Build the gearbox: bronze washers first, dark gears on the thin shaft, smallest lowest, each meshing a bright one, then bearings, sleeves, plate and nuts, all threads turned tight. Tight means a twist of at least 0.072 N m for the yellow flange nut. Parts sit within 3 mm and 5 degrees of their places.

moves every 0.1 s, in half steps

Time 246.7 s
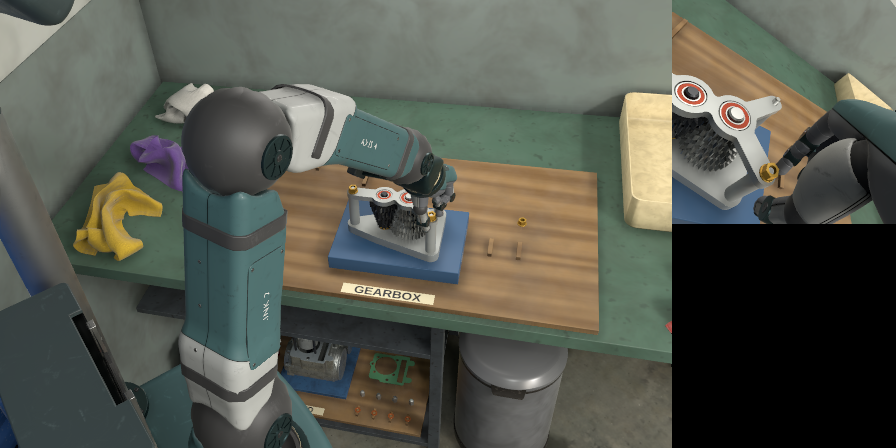C542 R527696466500600501557499582013t516527624i515567626m506543574e472593379

R528500536498500500500i501493499
R506500544500496500500i500499500
R478500533500492500500i499502501
R461500514500490500500
R459500490t507507499
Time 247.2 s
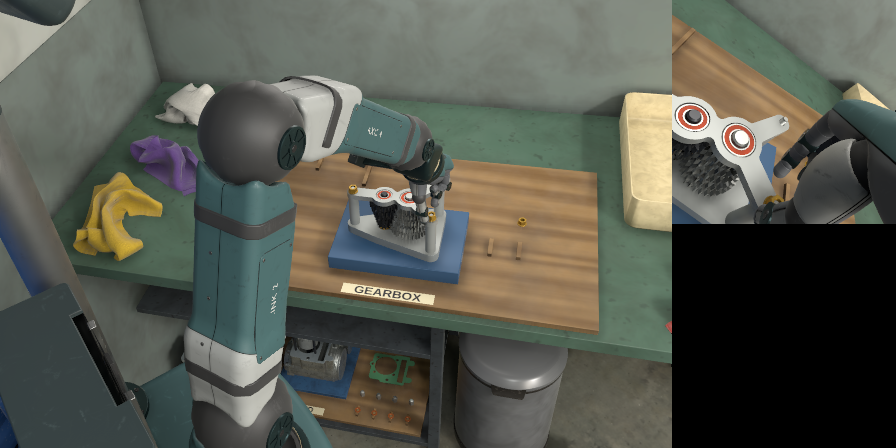C542 R524696473500600499552501585015t514525625i515566626m506543574e474594384

R470498466502500500500t505507499i500501500
R495498454502506500500t501502500
R516502459500508500500t499500500
R535502484500508500500i501495499
R544502502498508500500i500490498
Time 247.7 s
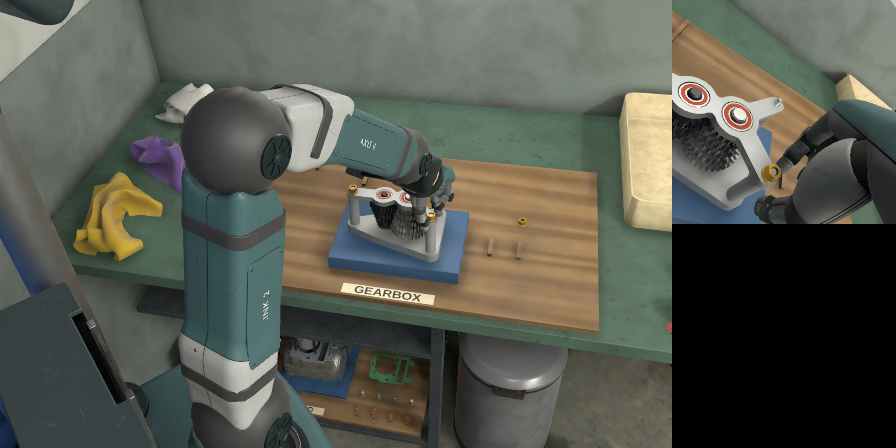C542 R526696466500600501557499582013t515528624i515568626m506543574e472593379

R532500508i501492498
R514500505i500498499
Ri500501500
Ri499502501
hold
hold
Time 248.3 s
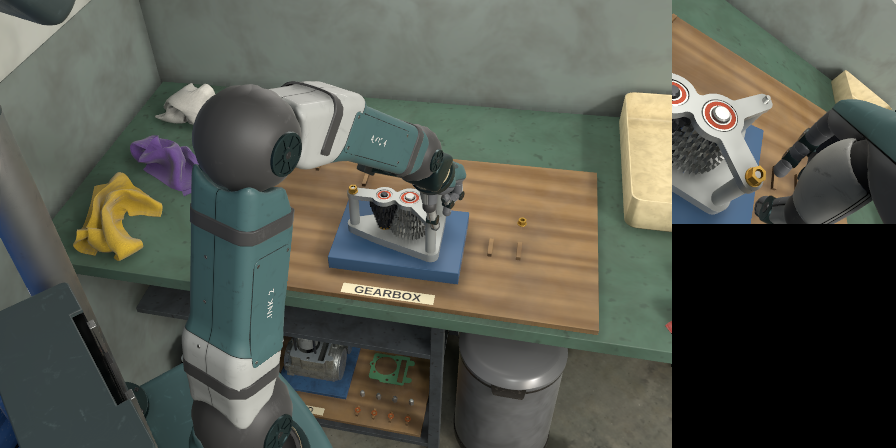C542 R529696467500600500558500582012t515528624i515566625m506543574e474593381

R494500504504508506500
R488500507509518513500
R483500509513522513500
R485500509515520511500
R490500505
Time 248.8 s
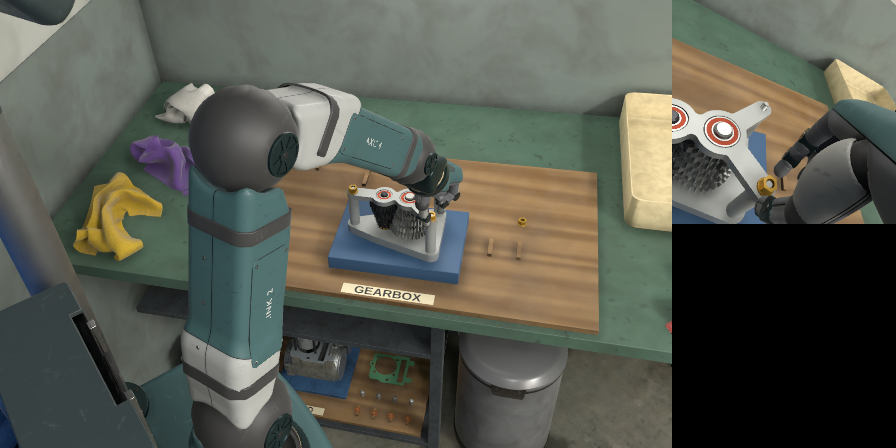C542 R526696469492599509568499573012t515528624i515566626m506543574e473593381

R496500502504504502500
hold
hold
Rt500504500i500494500
hold
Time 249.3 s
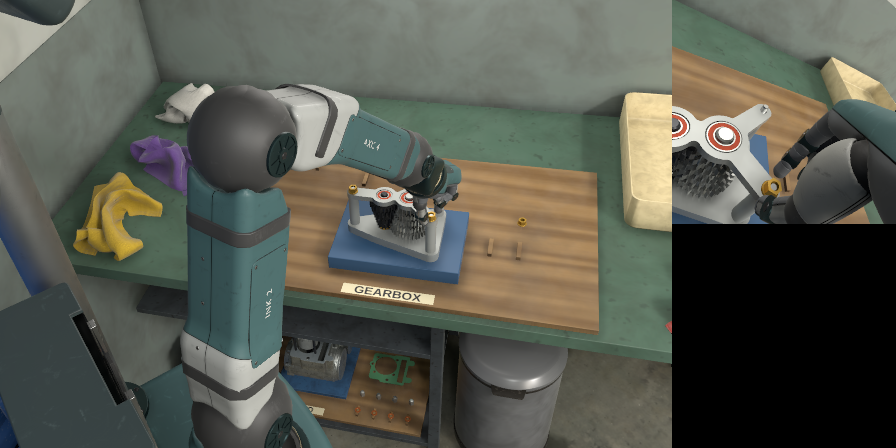C542 R525696469492599511569498572009t515529624i515564626m506543574e473593381

Rt500504500i501494500
Rt500503501i501494500
Rt500503500i501494500
Rt500504500
Rt500506500i500499499
Rt501512496i502486495m500500499
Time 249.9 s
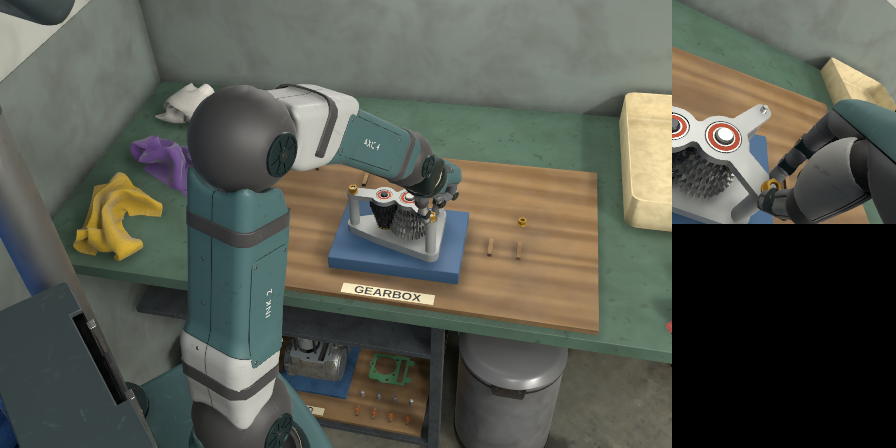C542 R525696469492599511569498572002t515534625i516558626m506543574e473593381

Rt502523490i504474488m500500497
Rt504532484i507465481
R500500500502502500500m500500497
R500500498508512506500m500500497
R502502496513522513500i506468482m500500497
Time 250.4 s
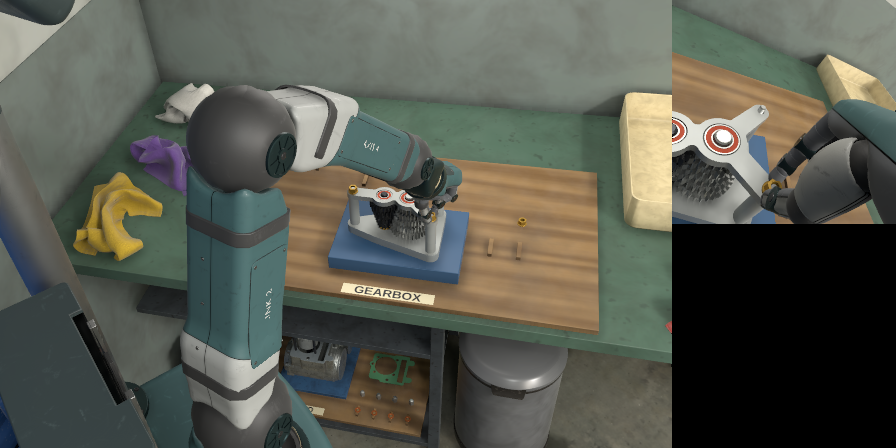C542 R525696469490598515574498568000t513535624i517556626m506543570e472593381

R502504496517528515500m500500497
R502506496517528515500
R502506494519526513500t507531485m500500497
R500506494521526513500
R500506494521526513500
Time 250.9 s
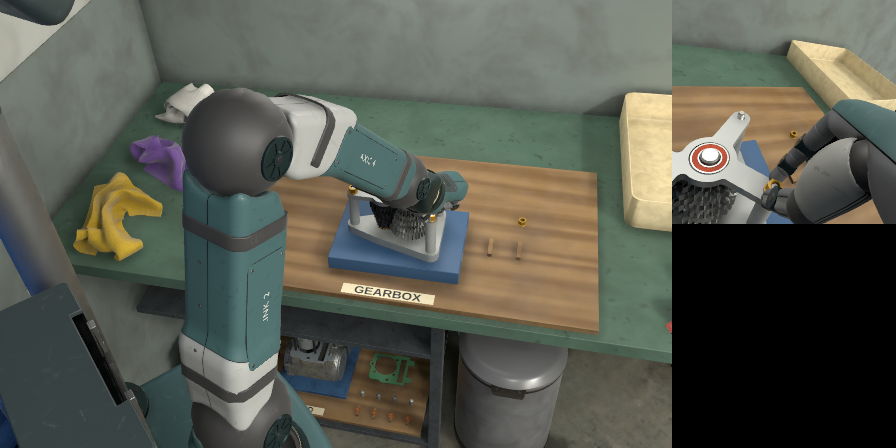C542 R525696469484592535588497547000t513536624i516556626m506544566e472593379

R500506494523526513500m500500497
R500506494525524511500
R500506494524522509500
R500504496516514507500m500501499
hold
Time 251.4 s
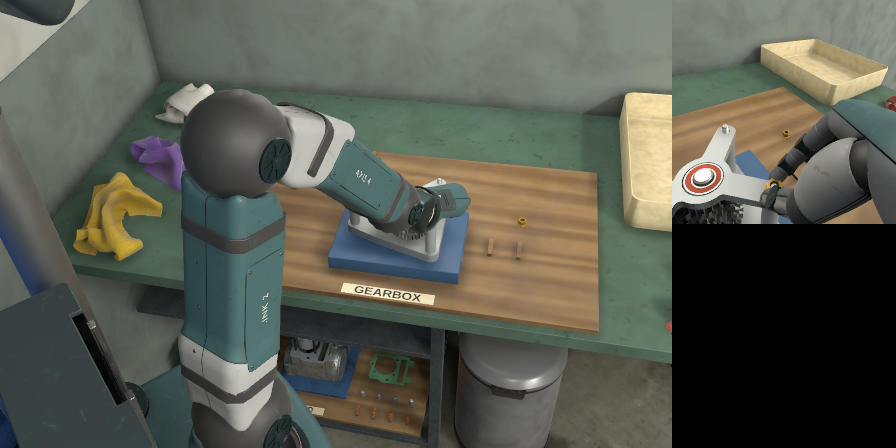C542 R526696468484583554595498531000t514536624i516556626m506544563e472592378

hold
R500500500498500502500t505524490i505475488
R500496500496500502500t501508498i501491497
Rt500499500i500501500
Rt500497500i500503500
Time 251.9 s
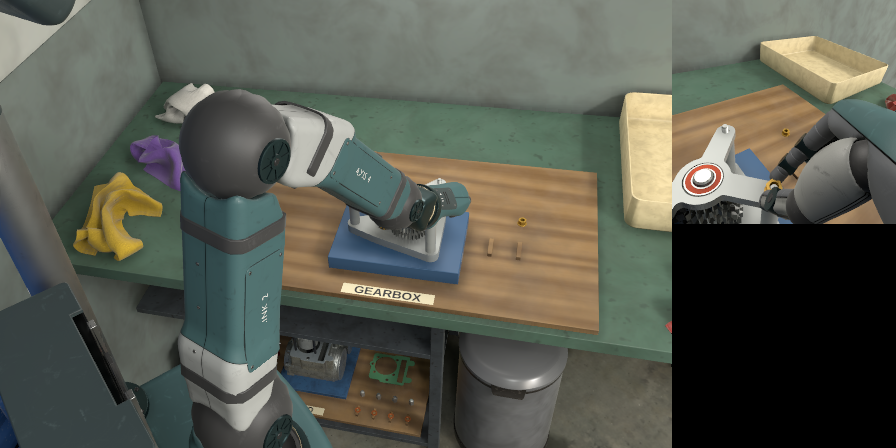C542 R526696468483583553595500531003t514534624i516558626m506545563e471592378

R500498500t500495500i500504500
Rt501491500i500510499m500498504
Rt501493500i499509499m500498505
Rt501496500i499506499m500499507
R500500500498498500500i499501500
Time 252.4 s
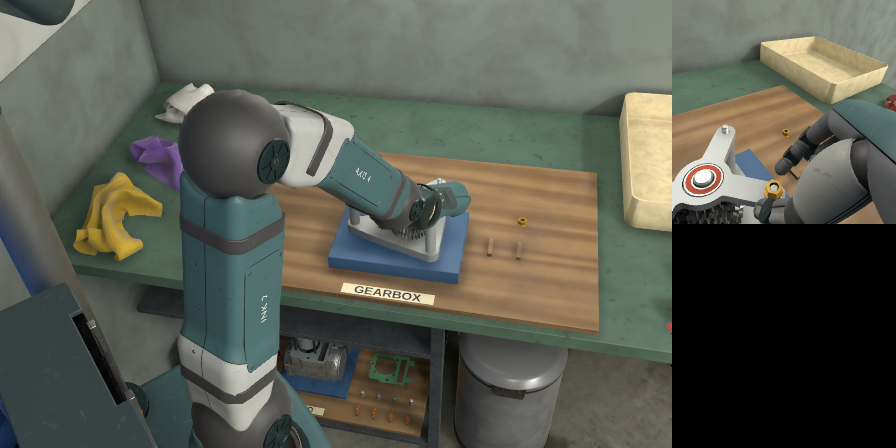C542 R526696468483583553595500531015t515526624i515568625m506543569e471592378

R500498502488490497500m500500503
R500498504478482493500m500500502
R500498506476476491500m500500502
R500498506477474489500t500501500m500500502
R500498504477474489500m500500502
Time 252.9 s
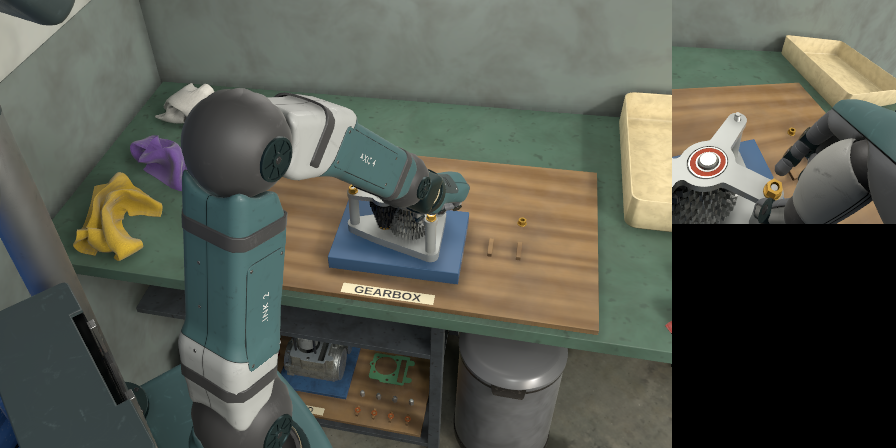C542 R526696469482593533588500548014t515526624i515568625m507542572e472593379

R500498504479474489500m500501502
R500498504481472487500
R498498504483472487500
R498498504483472485500
R498498506483470485500
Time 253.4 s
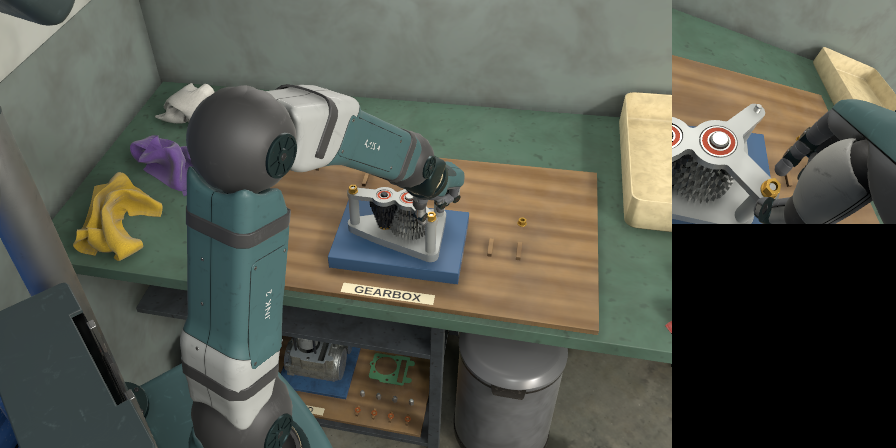C542 R526696469489599513573500568014t515527624i515568625m507543574e473593380

R498500504485470485500
R496500504487470485500
R496500504487470483500
R496500502489470483500
R496500502489470483500
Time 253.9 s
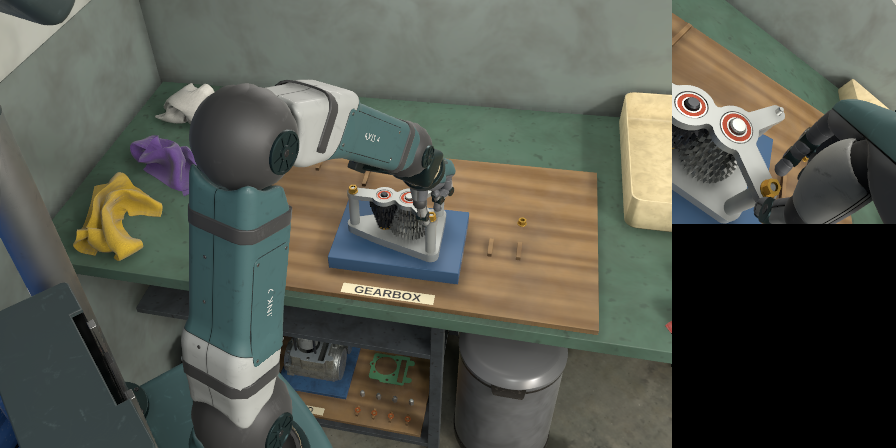C542 R525696469502600499552500585014t515527624i515568625m507543574e473593382

R496500502491470483500
R496500502491470481500
R496500500491470481500
R496500500493472480500
R494502500495472480500
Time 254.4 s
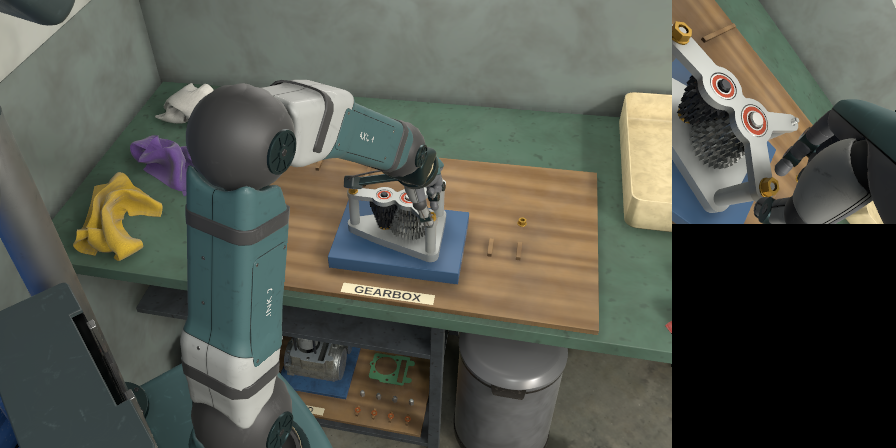C542 R525696469521598494527500596014t515527624i515568625m507543574e472593382

R494502500497472478500
R496502500499474476500
R496502498501484484500
R498500500500494494500
hold
